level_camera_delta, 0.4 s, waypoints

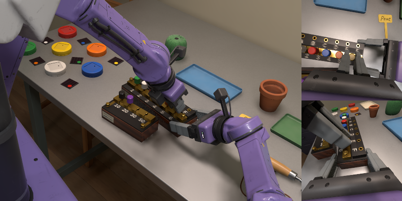R 131 696 803, -62 41 67, 74 0 68, 75. L 104 655 817, 37 86 34, 68 0 -73, 16. Camera 732, 3 62 78, 100 -5 0

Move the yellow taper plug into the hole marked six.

R501502501499500499515 L500502501500500500510
